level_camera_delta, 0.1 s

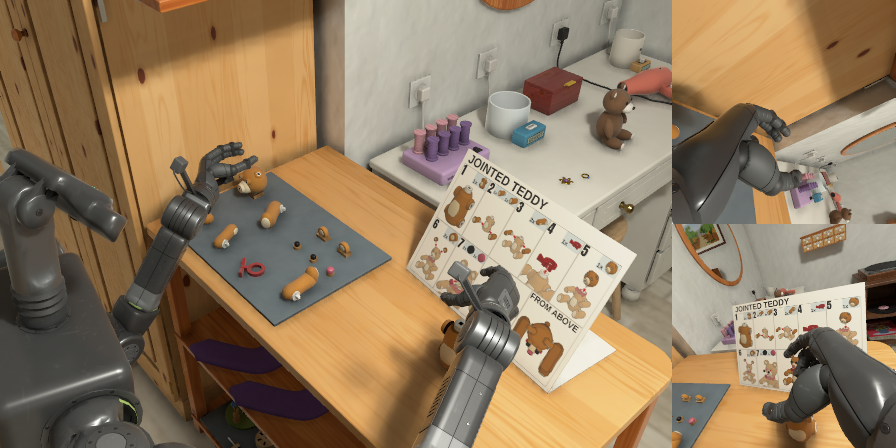R 217 798 878, -36 56 75, 84 -17 52, 47, tips 15 4 124, 15 89 126, 6 44 74, -10 41 66, -21 39 60. L -203 790 1287, 82 -8 57, 56 -10 -82, 49, tips 15 -15 124, 24 -78 125, 6 -79 125, -10 -40 66, -21 -39 60. Base. Camera 1028, 0 61 80, 100 1 0

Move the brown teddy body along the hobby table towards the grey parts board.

R526552503484493500500i500500500m500499500r500500500l500500500 L508537503488487511499t500500500i500500500m500500500r500500500l500500501 B500500500
